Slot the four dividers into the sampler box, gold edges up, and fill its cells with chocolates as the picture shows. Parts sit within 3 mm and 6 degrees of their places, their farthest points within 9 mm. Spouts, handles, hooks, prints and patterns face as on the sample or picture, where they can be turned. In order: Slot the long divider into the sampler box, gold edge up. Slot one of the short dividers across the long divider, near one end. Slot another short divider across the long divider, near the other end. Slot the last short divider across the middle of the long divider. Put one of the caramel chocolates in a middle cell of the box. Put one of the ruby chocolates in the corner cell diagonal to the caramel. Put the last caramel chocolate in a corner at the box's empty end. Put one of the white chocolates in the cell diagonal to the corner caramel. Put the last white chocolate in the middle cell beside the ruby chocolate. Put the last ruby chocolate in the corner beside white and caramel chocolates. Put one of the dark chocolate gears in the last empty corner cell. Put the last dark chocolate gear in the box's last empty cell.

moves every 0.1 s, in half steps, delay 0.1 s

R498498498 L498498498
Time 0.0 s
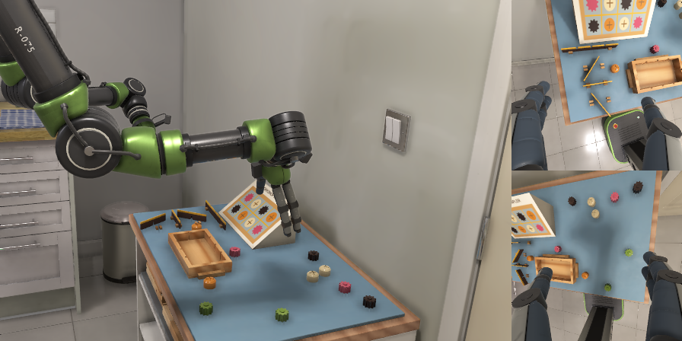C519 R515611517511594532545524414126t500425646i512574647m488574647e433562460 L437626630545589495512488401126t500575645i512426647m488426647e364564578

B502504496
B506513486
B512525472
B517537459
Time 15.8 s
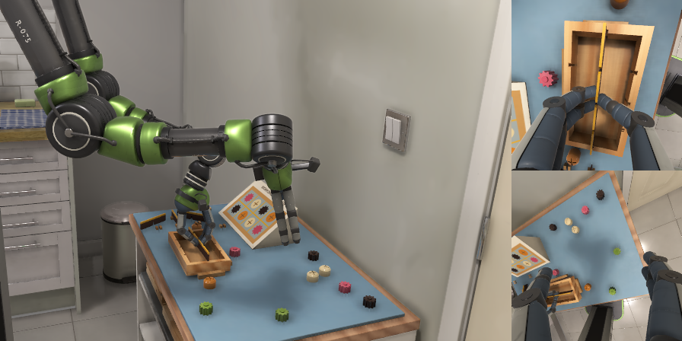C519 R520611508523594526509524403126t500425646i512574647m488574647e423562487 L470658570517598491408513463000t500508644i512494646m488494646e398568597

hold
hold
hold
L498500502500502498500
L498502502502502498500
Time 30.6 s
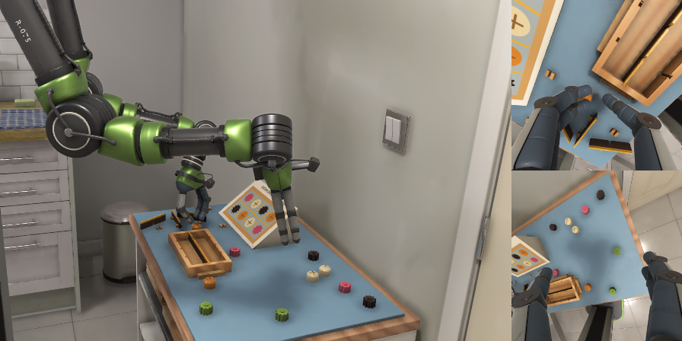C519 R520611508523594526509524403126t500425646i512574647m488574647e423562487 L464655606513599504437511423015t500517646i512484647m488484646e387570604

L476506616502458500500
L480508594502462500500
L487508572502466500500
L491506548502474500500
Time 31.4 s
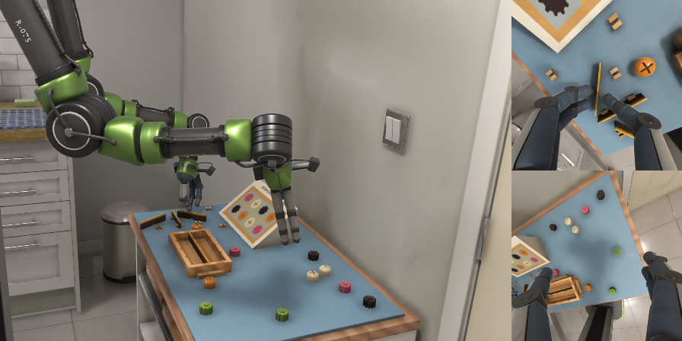C519 R520611508523594526509524403126t500425646i512574647m488574647e423562487 L459657632510599509469512406015t500517646i512484647m488484646e386570607

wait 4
L500500498
hold
hold
hold
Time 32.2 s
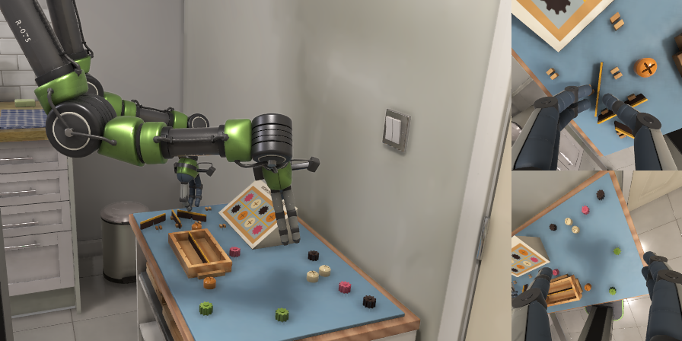C519 R520611508523594526509524403126t500425646i512574647m488574647e423562487 L459657632510599509469512406015t500517646i512484647m488484646e386570607

L498500500
L498514500500500498500
L498528502
L498536502
L500534502
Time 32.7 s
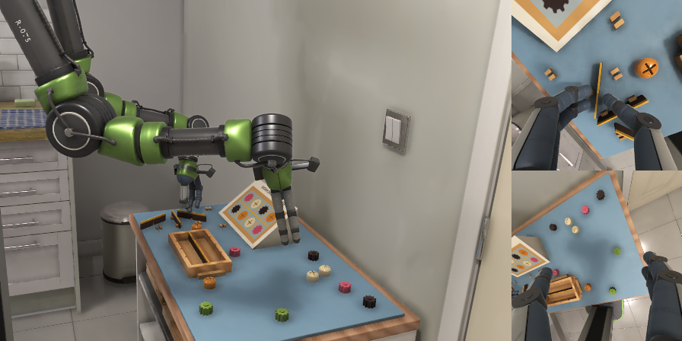C519 R520611508523594526509524403126t500425646i512574647m488574647e423562487 L459659632510599509469512406015t500517646i512484647m488484646e386570608

L498524500
hold
hold
Lt500496500i500504500m500503500
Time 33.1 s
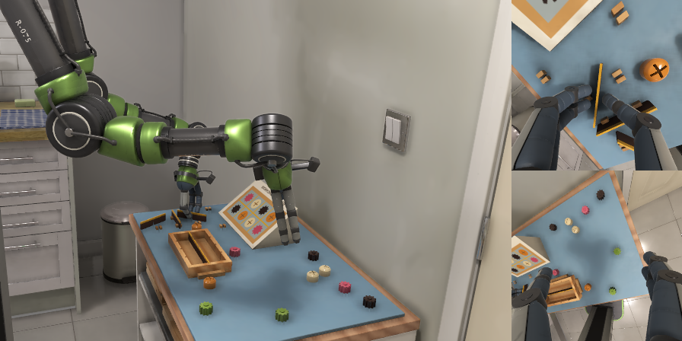C519 R520611508523594526509524403126t500425646i512574647m488574647e423562487 L459664632510599509469512406015t500517646i512484647m488484646e388570609

Lt500495500i500505500m500504500
Lt500495500i500505500m500504500
Lt500495500i500505500m500504500
Lt500495500i500505500m500504500
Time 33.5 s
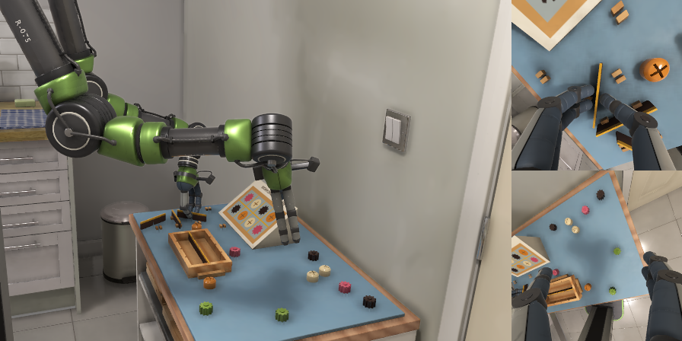C519 R520611508523594526509524403126t500425646i512574647m488574647e423562487 L459664632511599509469512406007t500512646i512488647m488488646e388570609

Lt500495500i500505500m500504500
Lt500498500i500505500m500504500
Lt500495498i500505498m500503499
Lt500484491i500512493m500511494
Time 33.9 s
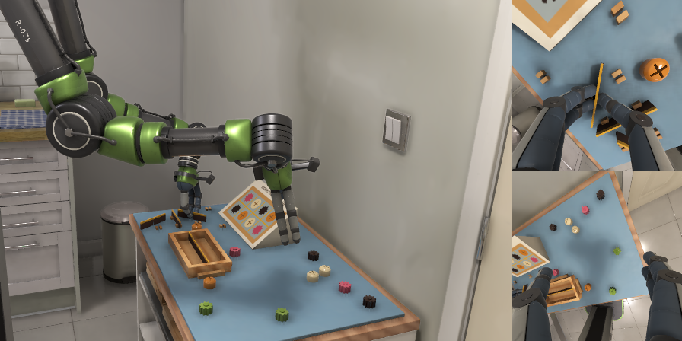C519 R520611508523594526509524403126t500425646i512574647m488574647e423562487 L459664632511599509469512406000t500509646i512492648m488491647e388570609

Lt500474484i500519489m500518490
Lt500473482i500521488m500521489
Li500522488
Lt500475484
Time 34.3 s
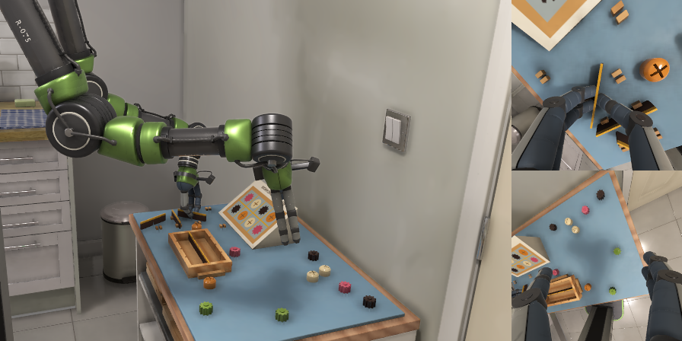C519 R520611508523594526509524403126t500425646i512574647m488574647e423562487 L459664632511599509469512406000t500506644i512493646m488492646e388570609

L500488498500498498500
L500470496500494498500
L500454480500484498500
L501444454502472500500
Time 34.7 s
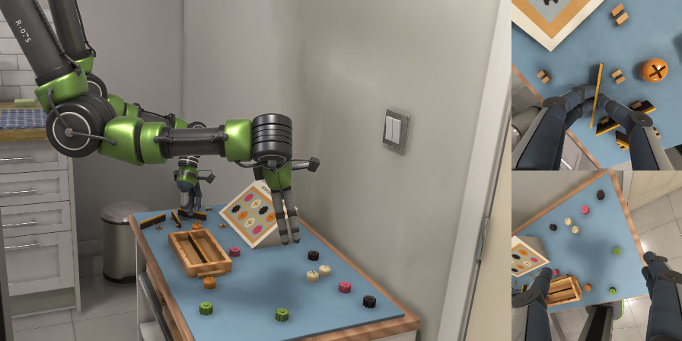C519 R520611508523594526509524403126t500425646i512574647m488574647e423562487 L459663632511599509470512405000t500506644i512493646m488492646e387570608

L506446422502462498500
L508452390502454498500
L511462370502452496500
L513474356500452496500
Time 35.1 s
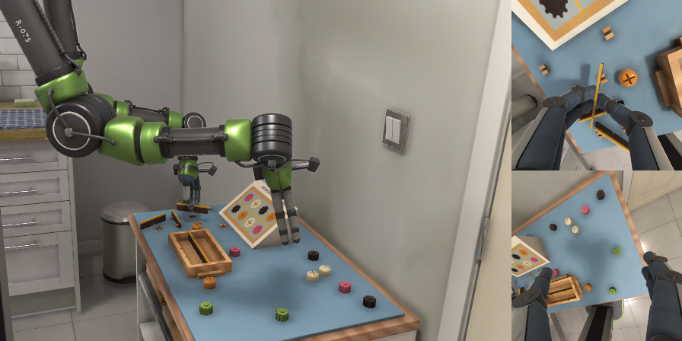C519 R520611508523594526509524403126t500425646i512574647m488574647e423562487 L460654622509599513488514402000t500506644i512493646m488492646e380571603

L513484354500454496500
L513494358500454494500
L511500374500456494500
L508506398500460494500
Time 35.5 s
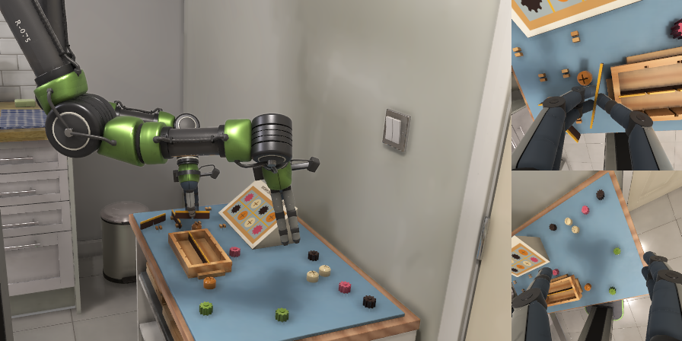C519 R520611508523594526509524403126t500425646i512574647m488574647e423562487 L462651600507598517514515402000t500506644i512493646m488492646e373571601

L505508426500466494500t500476485m500521489
L503508452500474496500
L501506472498482496500
hold
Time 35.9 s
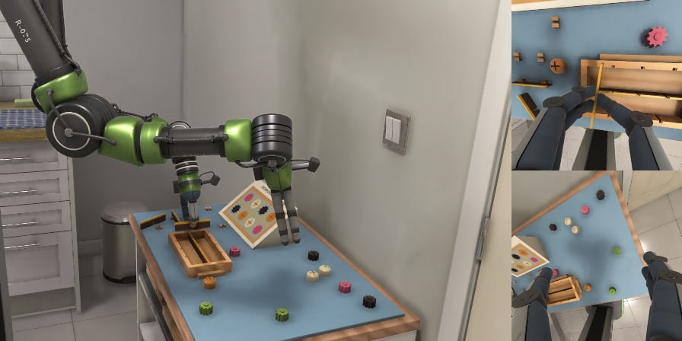C519 R520611508523594526509524403126t500425646i512574647m488574647e423562487 L464652586506598519534516407000t500506644i512493646m488492646e372571601

hold
hold
hold
hold
hold
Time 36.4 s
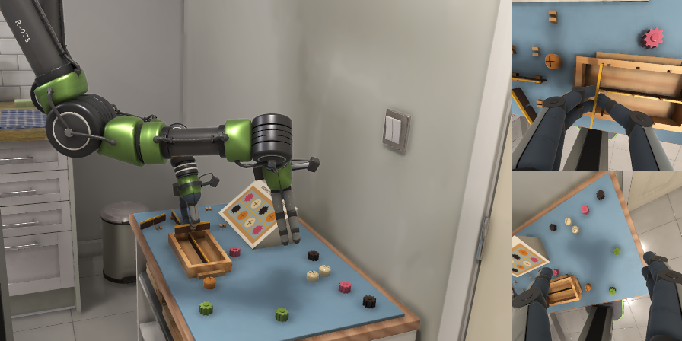C519 R520611508523594526509524403126t500425646i512574647m488574647e423562487 L464653584507598518538514409000t500506644i512493646m488492646e371571602

hold
L498500502
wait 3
L500502492500496500500
L504506486498492500500
L504510482498490500500
L504512486498492500500
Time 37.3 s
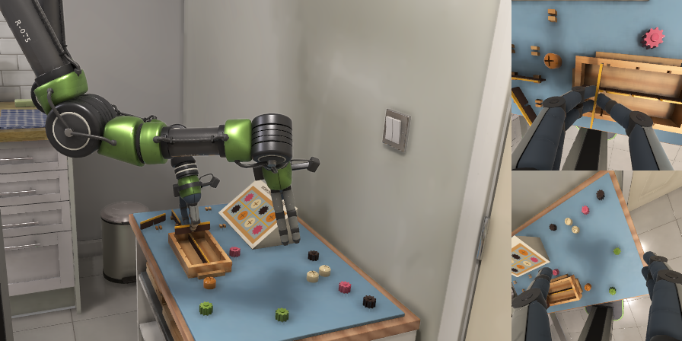C519 R520611508523594526509524403126t500425646i512574647m488574647e423562487 L464653584506598518539514409000t500506644i512493646m488492646e372571602

L502510490
hold
Lt500477486i500523487
hold
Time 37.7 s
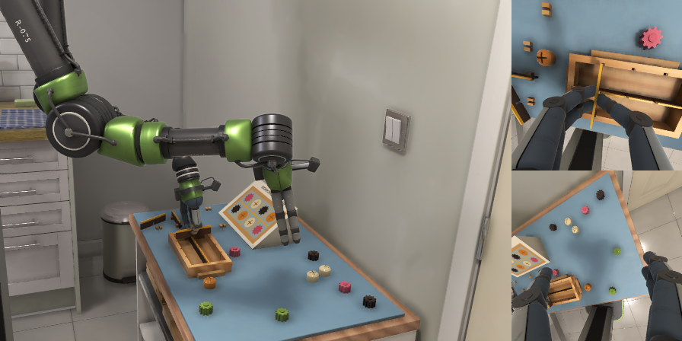C519 R520611508523594526509524403126t500425646i512574647m488574647e423562487 L465655582506598518542514410000t500506644i512493646m488492646e373571601

hold
L496504500498498500500
L496508500
L498514500
L498514500498500500500
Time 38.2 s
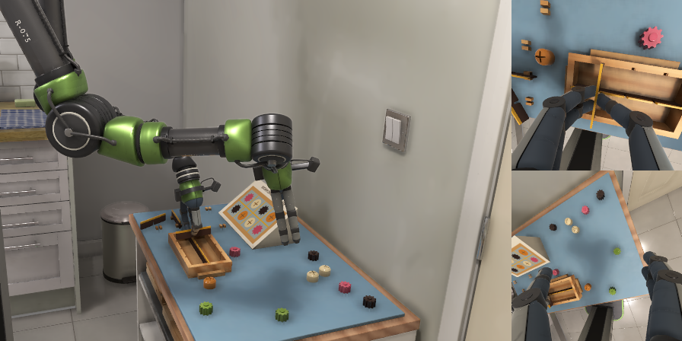C519 R520611508523594526509524403126t500425646i512574647m488574647e423562487 L465656581505598517543513411000t500506644i512493646m488492646e373571601

L498510500
hold
L496506500498500502500
L498506500498500504500
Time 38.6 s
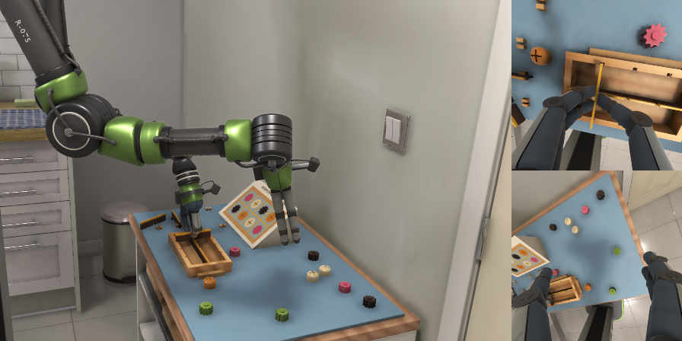C519 R520611508523594526509524403126t500425646i512574647m488574647e423562487 L465657581505599516543512411000t500506644i512493646m488492646e374571601

L498508502498500506500
L500508502498500508500
hold
hold
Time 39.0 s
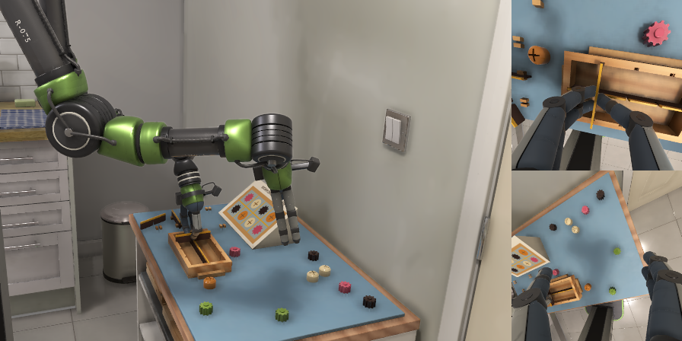C519 R520611508523594526509524403126t500425646i512574647m488574647e423562487 L465659582502599515543513410000t500506644i512493646m488492646e376571601

L498500500
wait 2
Lt500488494i500512494m500511495
Lt500501500i500501500m500501500
Lt500501500i500499500m500499500
Lt500502500i500498500m500498500
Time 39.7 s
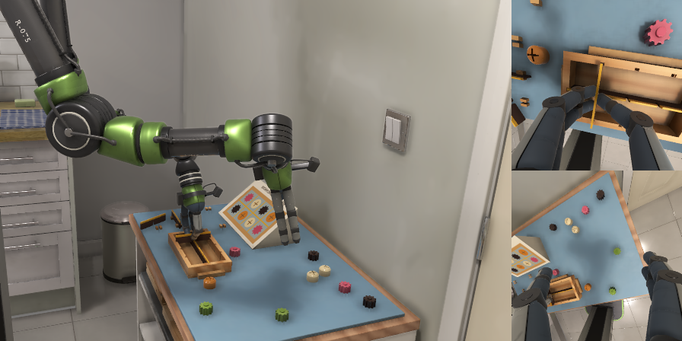C519 R520611508523594526509524403126t500425646i512574647m488574647e423562487 L465659582501599515543513410000t500507644i512492646m488491646e377571601

Lt500503500i500497500m500497500
Lt500507501i500493500m500494500
Lt500510501m500494500
Lt500511502m500497500
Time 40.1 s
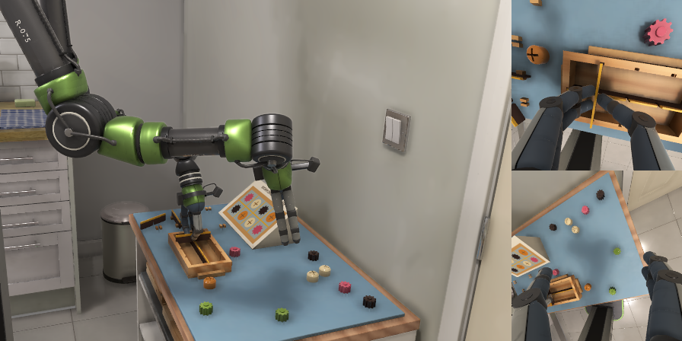C519 R520611508523594526509524403126t500425646i512574647m488574647e423562487 L465659581501599515543513410004t500509644i512489647m488488646e377571601

Lt500510502
Lt500509502
L498494500498500500500t500508502
L498480500496500500500
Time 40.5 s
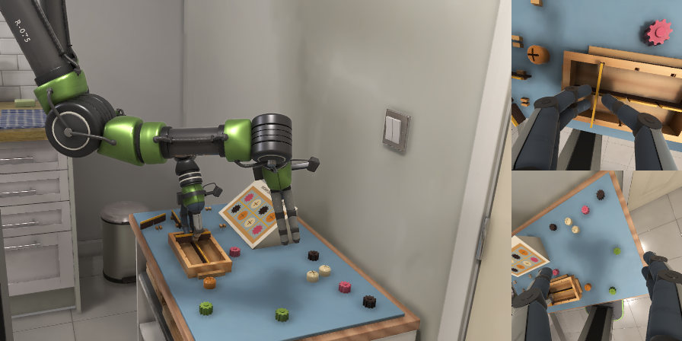C519 R520611508523594526509524403126t500425646i512574647m488574647e423562487 L465659581501599515543513410015t500516644i512484647m488484646e377571601

L500468500490502500500t500506502
L502460496482504498500t500500501
L504466494474506497500t500496500
L504480490472508497500t500495499
